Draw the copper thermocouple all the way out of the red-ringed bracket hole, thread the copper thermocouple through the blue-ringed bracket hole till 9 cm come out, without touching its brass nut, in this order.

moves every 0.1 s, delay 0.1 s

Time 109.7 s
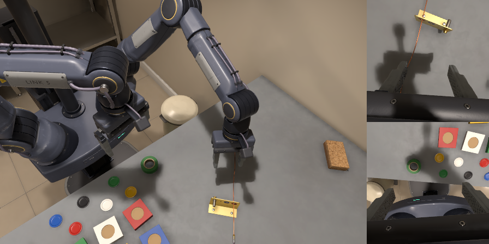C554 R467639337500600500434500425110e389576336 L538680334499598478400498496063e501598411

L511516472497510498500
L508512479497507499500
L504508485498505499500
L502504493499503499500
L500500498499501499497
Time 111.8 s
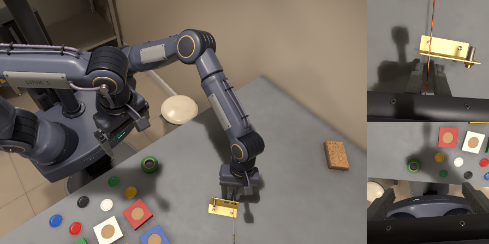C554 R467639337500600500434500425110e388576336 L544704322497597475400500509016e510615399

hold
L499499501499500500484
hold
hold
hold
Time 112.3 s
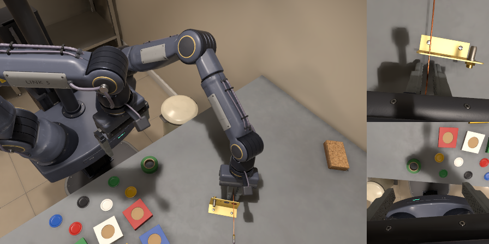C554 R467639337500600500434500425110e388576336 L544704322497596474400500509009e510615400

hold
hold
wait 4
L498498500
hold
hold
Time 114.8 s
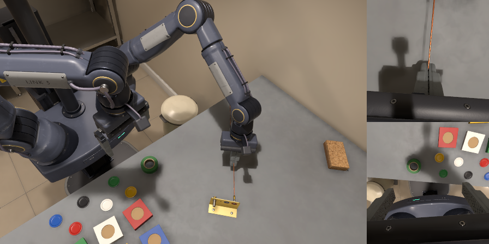C554 R467639337500600500434500425110e389576336 L547702353498597474400500509000e509604423

L497499509
L495498509
L491498507
L487499504
L487499500
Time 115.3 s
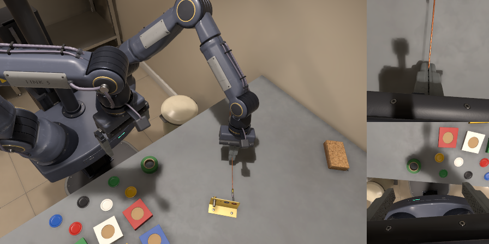C554 R467639338500600500434500425110e389576336 L545702357497597474400500509000e508602425

L490500498
L494500499
hold
hold
L499499500
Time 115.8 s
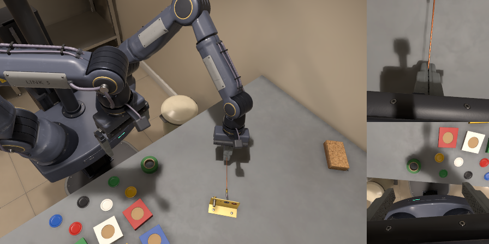C554 R467639337500600500434500425110e389576336 L541702356497597474400500509000e506601425

hold
hold
hold
hold
L499499498
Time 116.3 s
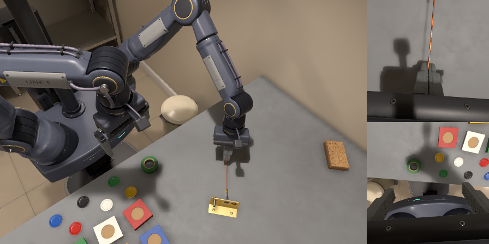C554 R467639337500600500434500425110e389576336 L541702356497597474400500509000e506601425

L498500496
L498501495
L498500495
L498499495
L498499494
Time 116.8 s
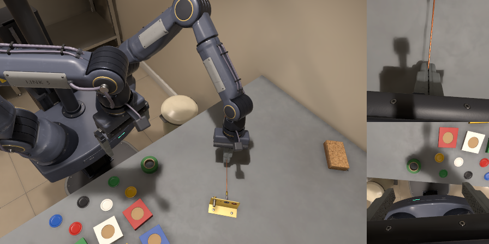C554 R467639337500600500434500425110e389576336 L541702354497597474400500509000e507602423

L498499494
L499499495
L499499495
L498499495
L498499495
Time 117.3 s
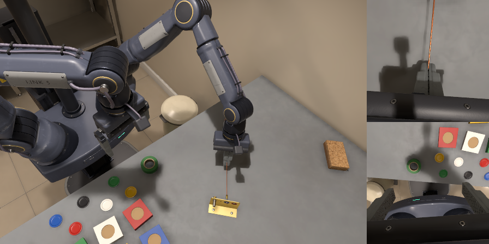C554 R467639337500600500434500425110e389576336 L541702351497597474400500509000e507602421

hold
L499499499
hold
hold
L498500495
L497500489
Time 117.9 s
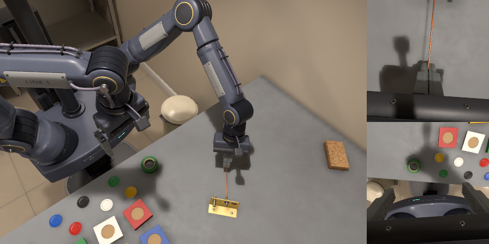C554 R467639338500600500434500425110e389576336 L541702350497597474400500509000e507603420

L496500482
L496500477
L496500474
L495500472
L495500471
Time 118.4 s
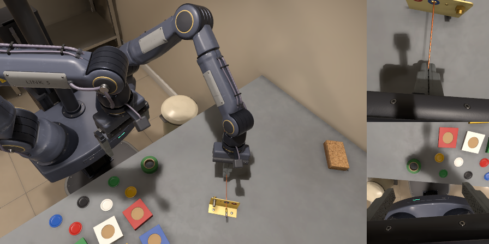C554 R467639337500600500434500425110e389576336 L539703338497597475400500509000e508606411

L496500471
L496500475
L497500479
L498500485
L497500489
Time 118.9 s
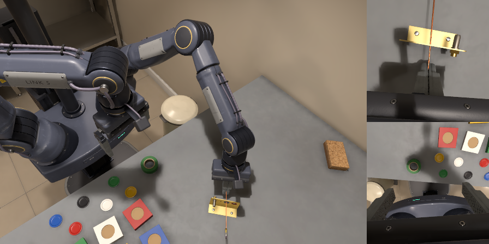C554 R467639337500600500434500425110e388576336 L538703324497597475400500509000e508611401

L498499495
L499499498
hold
hold
hold
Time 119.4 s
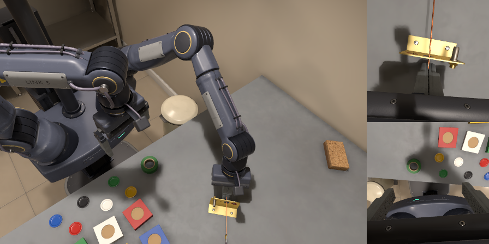C554 R467639337500600500434500425110e388576336 L538704322497597475400500509000e508612400

L499499501500500500522
hold
hold
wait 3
L499497500500500499519
L499485501
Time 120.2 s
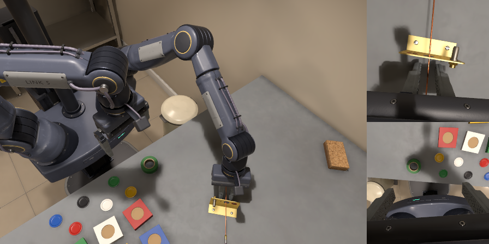C554 R467639337500600500434500425110e388576336 L538703322497597475400500509029e508611400

L500471503499500500533e498491510
L500458507
L501453510500500500533
L501457510
L500467510
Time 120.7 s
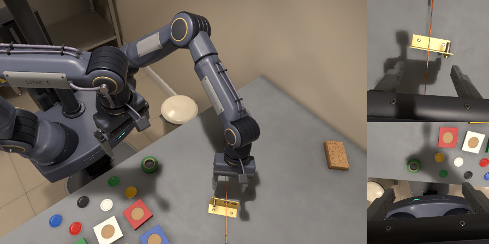C554 R467639338500600500434500425110e388576336 L538685325498596474400500509088e504603407

L500481506
hold
L499499500
hold
hold
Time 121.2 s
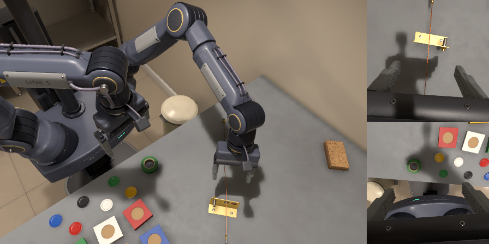C554 R467639337500600500434500425110e389576336 L539678327498597474400500509088e503601409

hold
hold
hold
hold
hold
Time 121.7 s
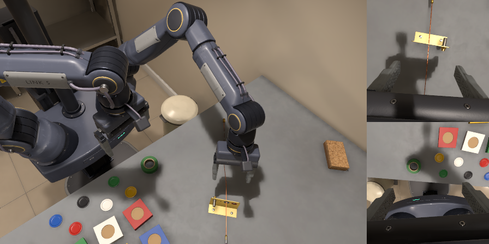C554 R467639337500600500434500425110e389576336 L538678327498597474400500509088e503601409

hold
hold
hold
hold
hold
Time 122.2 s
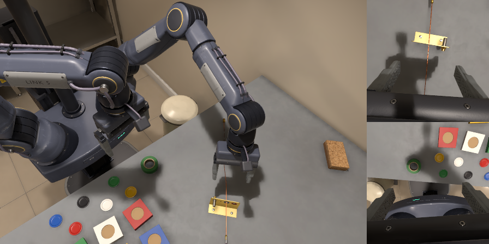C554 R467639337500600500434500425110e388576336 L538678327498597474400500509088e503601409

done
